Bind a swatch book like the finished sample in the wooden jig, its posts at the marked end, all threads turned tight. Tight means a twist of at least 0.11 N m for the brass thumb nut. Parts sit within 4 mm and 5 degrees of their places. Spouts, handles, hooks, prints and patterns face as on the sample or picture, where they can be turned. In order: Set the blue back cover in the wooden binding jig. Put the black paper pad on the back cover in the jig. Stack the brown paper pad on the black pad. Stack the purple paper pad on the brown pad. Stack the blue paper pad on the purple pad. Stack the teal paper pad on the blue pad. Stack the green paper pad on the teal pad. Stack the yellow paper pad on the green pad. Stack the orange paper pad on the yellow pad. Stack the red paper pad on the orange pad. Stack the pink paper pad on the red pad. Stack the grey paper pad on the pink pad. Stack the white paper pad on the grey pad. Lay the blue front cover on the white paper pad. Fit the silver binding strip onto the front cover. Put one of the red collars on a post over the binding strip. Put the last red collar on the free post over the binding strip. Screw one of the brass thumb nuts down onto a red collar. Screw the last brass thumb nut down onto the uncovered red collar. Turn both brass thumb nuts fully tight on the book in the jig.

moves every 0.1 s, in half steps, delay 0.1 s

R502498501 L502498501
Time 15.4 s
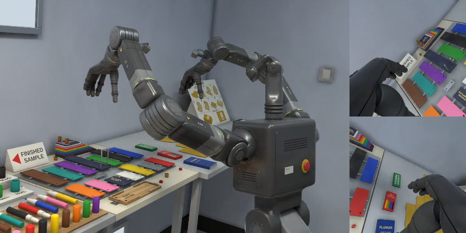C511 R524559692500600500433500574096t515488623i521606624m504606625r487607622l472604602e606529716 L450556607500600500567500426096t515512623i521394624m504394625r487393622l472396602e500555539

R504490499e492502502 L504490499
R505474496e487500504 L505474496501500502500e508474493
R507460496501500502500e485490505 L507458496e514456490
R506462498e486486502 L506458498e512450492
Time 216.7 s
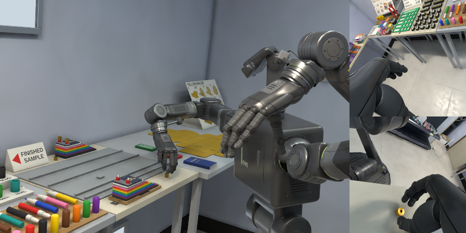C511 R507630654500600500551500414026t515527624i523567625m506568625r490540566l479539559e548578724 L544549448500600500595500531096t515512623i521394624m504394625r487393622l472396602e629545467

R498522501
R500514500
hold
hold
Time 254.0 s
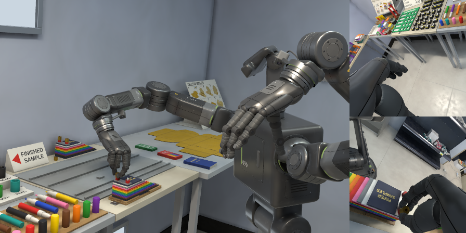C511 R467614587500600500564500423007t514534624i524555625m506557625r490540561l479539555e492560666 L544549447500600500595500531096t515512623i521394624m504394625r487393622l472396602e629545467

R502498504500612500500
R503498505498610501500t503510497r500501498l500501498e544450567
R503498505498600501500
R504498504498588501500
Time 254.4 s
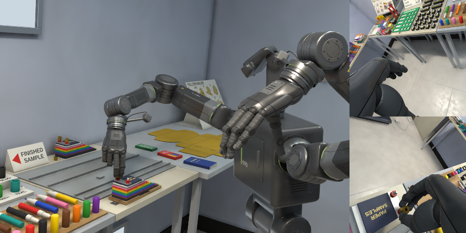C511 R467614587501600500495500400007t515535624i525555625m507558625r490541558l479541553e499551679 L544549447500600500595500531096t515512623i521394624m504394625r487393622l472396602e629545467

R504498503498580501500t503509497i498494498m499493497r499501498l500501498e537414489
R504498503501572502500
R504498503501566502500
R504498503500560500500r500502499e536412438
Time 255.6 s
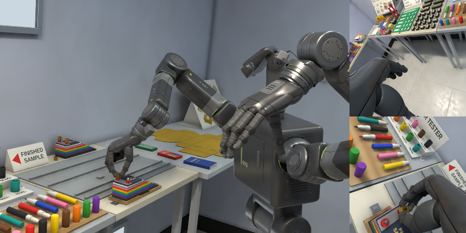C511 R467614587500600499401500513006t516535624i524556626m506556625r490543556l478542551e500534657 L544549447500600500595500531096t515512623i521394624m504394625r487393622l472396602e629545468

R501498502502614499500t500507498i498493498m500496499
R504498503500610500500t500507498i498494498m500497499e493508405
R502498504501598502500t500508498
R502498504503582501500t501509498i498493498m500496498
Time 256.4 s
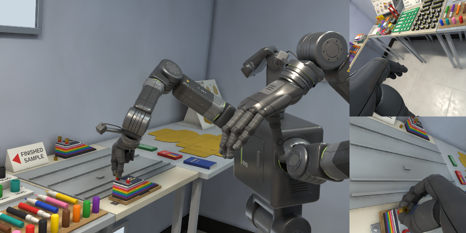C511 R467614587500600501466499594008t515533625i524555626m506556625r490543556l478542551e498538633 L544549447500600500595500531096t515512623i521394624m504394625r487393622l472396602e629545468

Rt500499500i500502500m500502500
Rt500498500i500502500m500502500
Rt500498500i500503500m500503500
Rt500497499i500503499m500503500
hold
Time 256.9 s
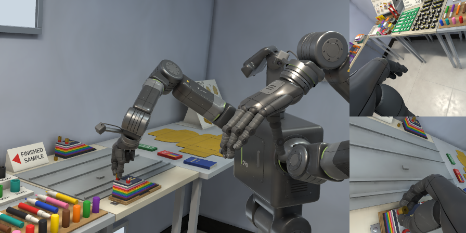C511 R467614587500600501466499594014t515530624i524559626m506560625r490543556l478542551e498538632 L544549447500600500595500531096t515512623i521394624m504394625r487393622l472396602e629545468

Rt500501500i500504500m500503500r500499502l500499501
Rr500498506l501498505
Rr500499505l500499504
Rr500499503l500500505
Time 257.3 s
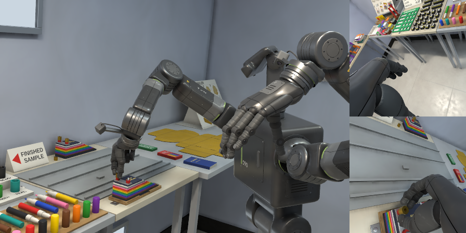C511 R467614587500600501466499594017t515531624i524563626m506563625r490541560l478540554e498538632 L544549447500600500595500531096t515512623i521394624m504394625r487393622l472396602e629545468

Rr500498504l500499504
Rl501499504
hold
Rr500500502
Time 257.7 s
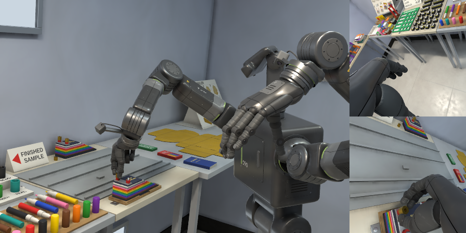C511 R467614587500600501466499594017t515531624i524563626m506563625r490539564l479539559e498538632 L544549447500600500595500531096t515512623i521394624m504394625r487393622l472396602e629545468

R501498502498492501500
R501498502498480501500l500500501
R502498504500460500500r500501501e507484519
R502498504500438500500
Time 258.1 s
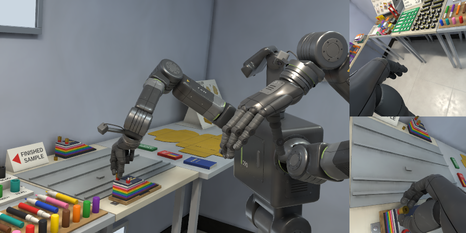C511 R467614587500600500453500588017t515531624i524563626m506563625r490540565l479539560e498537635 L544549447500600500595500531096t515512623i521394624m504394625r487393622l472396602e629545468

R502498504500418500500
R502496504500402500500e507484577
R502498504500392500500
R502498504500388500500e507504604
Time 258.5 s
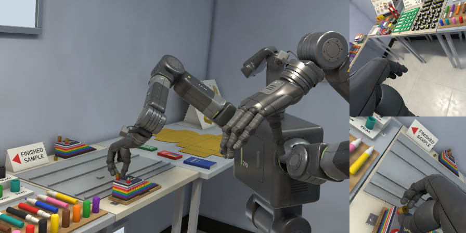C511 R467614587500600501409499541017t515531624i524563626m506563625r490540566l478539560e499534649 L544549447500600500595500531096t515512623i521394624m504394625r487393622l472396602e629545468

R502498504499388498500e509514609
R502498504497388499500
R499498503498394501500e512534601
R499500503498402501500
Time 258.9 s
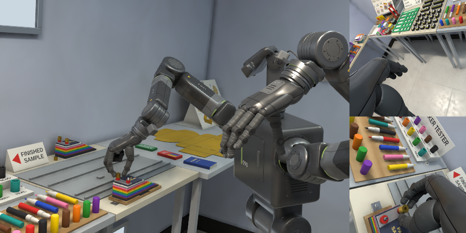C511 R468614587500600500406500465017t515531624i524563626m506563625r490540566l478539560e501539671 L544549448500600500595500531096t515512623i521394624m504394625r487393622l472396602e629545467

R499498503500410500500
R499498503499418498500
R498498501497422499500
R497498504498424501500e489566532
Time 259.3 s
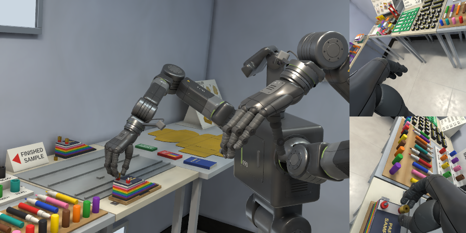C511 R468614587500600500441500419017t515531624i524563626m506563625r490540566l478539560e502547681 L544549447500600500595500531096t515512623i521394624m504394625r487393622l472396602e629545467

R497500504498422501500
R498500505500422500500
R499498503500418500500
R501500502500410500500
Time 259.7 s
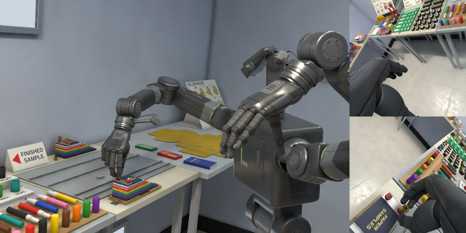C511 R467614588500600500492500400017t515531624i524563626m506563625r490540566l478539560e498560682 L544549448500600500595500531096t515512623i521394624m504394625r487393622l472396602e629545467

R500500500500402500500
R500498500498392501500e462534427
R500498500498388501500
R501498502500388500500e468510400
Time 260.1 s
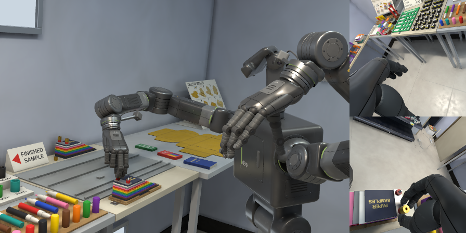C511 R467614587500600500559500420017t515531624i524563626m506563625r490540566l478539560e491567669 L544549447500600500595500531096t515512623i521394624m504394625r487393622l472396602e629545467

R501500502500386500500
R501498502500386500500e483498388
R501500502501388502500t500503500i500496500m500498500
R501498502502400504500t500505500i500494500m500496500
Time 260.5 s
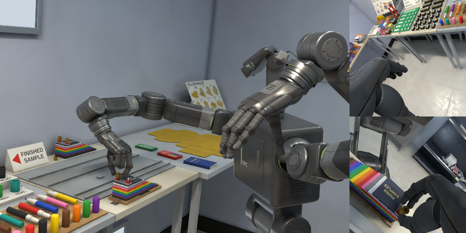C511 R467614587501600499599499485016t515532624i524563626m506562625r490540566l478539560e487568648 L544549447500600500595500531096t515512623i521394624m504394625r487393622l472396602e629545467

R502500504503414501500m500496500e504478427
R500498504503436501500t499500500i500494500m500496501e508460445
R502496504501458502500i500494499m500496500e507462465
R502498504502490504500i499493499m500498500
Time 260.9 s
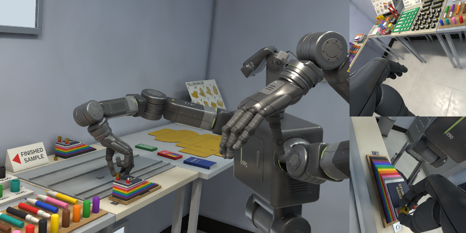C511 R467614587501600500595499531010t515532625i525556626m506558626r490540566l478539560e488563637 L544549447500600500595500531096t515512623i521394624m504394625r487393622l472396602e629545468

R500500504501520502500t500506499i499498499m500499499
R497498504501548502500t501511497i499498499m500498499r500500498l500500498e500494527
R499500503501568502500t502514496i499497498m500496498r500500497l501500497
R502498504501590502500t503512496i499496498
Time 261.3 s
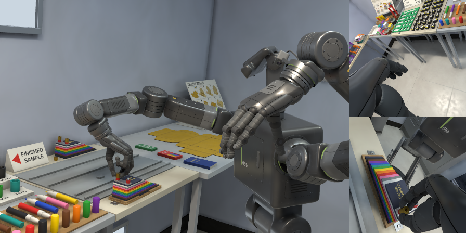C511 R467614587500600501600500505007t514535624i524556626m507558626r490540564l479539558e488562642 L544549447500600500595500531096t515512623i521394624m504394625r487393622l472396602e629545468

R502498504500604500500i498494498m499494497r500500497l501501497e505496591
R502498504497612499500t502511497r500500497
R502498504498614501500l500500498e525478610
R502498504498614501500r500500497l500500498
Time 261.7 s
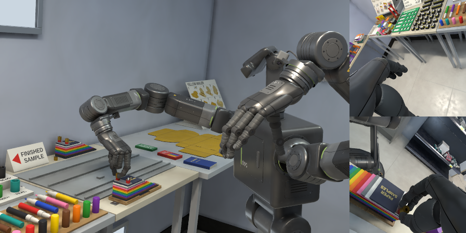C511 R467614587500600501576500435007t515535624i524556626m506558625r490540561l479540555e490560662 L544549448500600500595500531096t515512623i521394624m504394625r487393622l472396602e629545467

R502498504500612500500e537468593 Le500498500
R502498504498612501500r500501497l500501498
R502498504498610501500e547438559
R502498504498600501500l500501498
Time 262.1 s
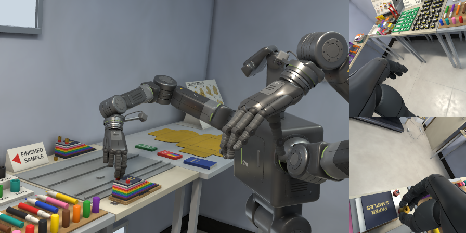C511 R467614587501600500509500400007t515535624i524556626m506558625r490541558l479541553e498552678 L544549447500600500595500531096t515512623i521394624m504394625r487393622l472396602e629545467

R502498504498588501500r499501498l500501498
R501498502501578502500e544394467
R502498504501568502500
R502498504501558502500t503508498m500495498r500502499e535418449
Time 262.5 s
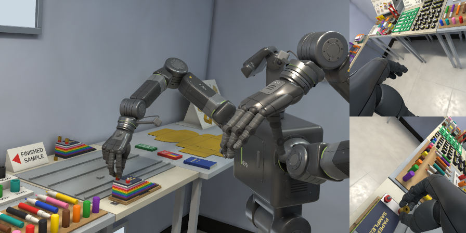C511 R467614587500600500455500411007t514535624i524556626m506558625r490542556l478542551e507532673 L544549447500600500595500531096t515512623i521394624m504394625r487393622l472396602e629545468

R502498504500552500500e520458468
R502500504500552500500t503509498e510476475
R500500504500560500500t503510497m500494497e501490479
R500498504500570500500i498492497m500493497e486508485
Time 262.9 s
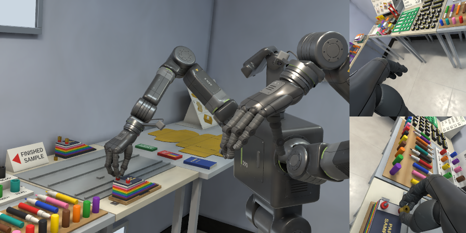C511 R467614587500600500425500434007t515536624i524556626m506558625r490543556l478542551e510526667 L544549447500600500595500531096t515512623i521394624m504394625r487393622l472396602e629545468

R500500504500578500500e472526485
R499498503501592502500e459538471
R501498502503604501500e453542445
R502498504502612499500
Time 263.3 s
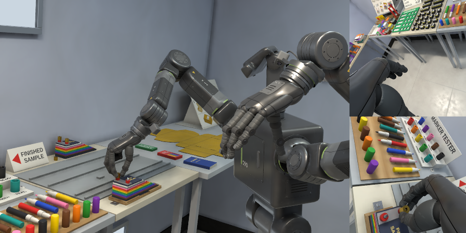C511 R467614587500600500401500490007t515535624i524556626m506558625r490543556l478542551e503532662 L544549447500600500595500531096t515512623i521394624m504394625r487393622l472396602e629545468

R502498504500612500500
R502498504500612500500e492496394
R503498505500612500500
R503498505502602499500
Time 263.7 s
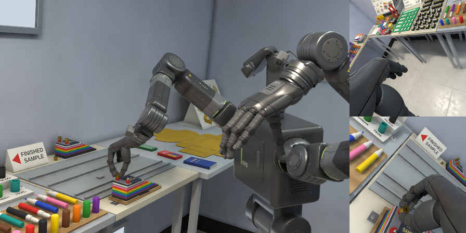C511 R467614587499600499422500563007t514535624i524555625m506558625r490543556l478542551e500533642 L544549447500600500595500531096t515512623i521394624m504394625r487393622l472396602e629545468

R503498505502586499500e483534444
R503500505502564499500t505512496i499495498
R505500506500546500500t503510497i499498499m499494497
R505498506500526500500t501504499i500499500m500498499
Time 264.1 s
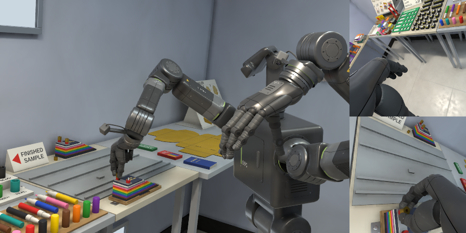C511 R467614587499600501460499592006t514534624i524554625m506557625r490543556l478542551e497538634 L544549447500600500595500531096t515512623i521394624m504394625r487393622l472396602e629545468

Rt500499500i499499500m500502501
Rt500499500i499500500m501503501
Rt500498500i499501499m500504501
Rt500498500i500501499m500504500
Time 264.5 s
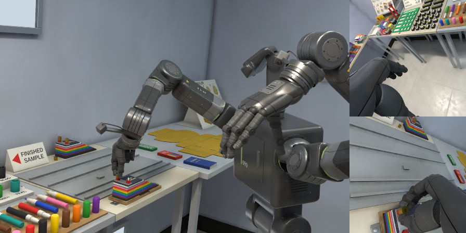C511 R467614587499600501465499594011t514532625i524556626m507560626r490543556l478542551e497538633 L544549447500600500595500531096t515512623i521394624m504394625r487393622l472396602e629545468

R501500502t500497500i500503499m500504500
Rm500502500
Rt500499500i500502500
Ri500501500
hold
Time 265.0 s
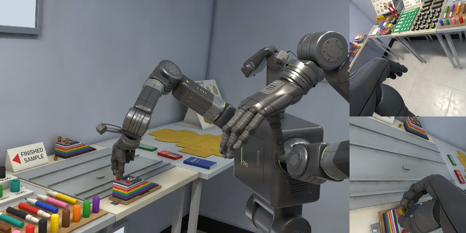C511 R467614587500600501464499593017t514529625i524560625m506563626r490543556l478542551e497539633 L544549447500600500595500531096t515512623i521394624m504394625r487393622l472396602e629545468

Rt501501500i500502500r500498502l500499501
Ri500503501r500499504l501497503
Rr500498507l501498505
Rt500501500r500499506
Rr500499503l500500502
R501496502t500499500i500502500m500502500r500500502l500500502
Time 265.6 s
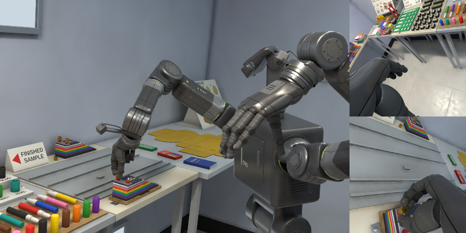C511 R467614587500600501464499593018t515530625i524563626m506563626r490541562l479539556e497539633 L544549447500600500595500531096t515512623i521394624m504394625r487393622l472396602e629545468

Rr500500502
R501484502t500497500i500504500m500503500
R502466504500496500500t500497500m500503500r500500502l500500502
R502438504500492500500
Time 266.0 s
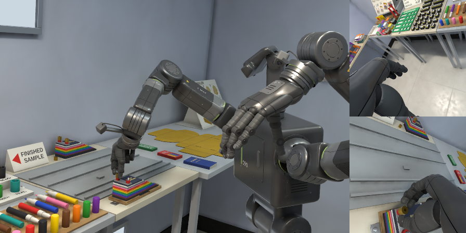C511 R467613587500600501464499593022t515529625i524565626m506565626r490541564l478539557e498537634 L544549447500600500595500531096t515512623i521394624m504394625r487393622l472396602e629545468

R502408504500488500500
R498388505500484500500l501500501
R494382510502478499500
R480396528502474499500e528460533
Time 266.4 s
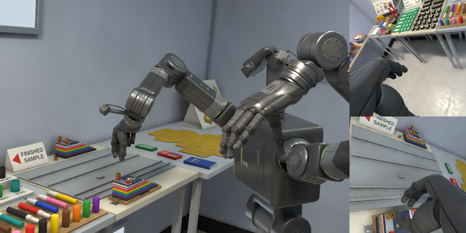C511 R467594588500600501455499589025t515527625i524567626m506567626r490541565l479539559e503529638 L544549447500600500595500531096t515512623i521394624m504394625r487393622l472396602e629545468

R456426555502470499500e519474557
R438456578502468499500
R426480590504468498500
R424494594502470499500
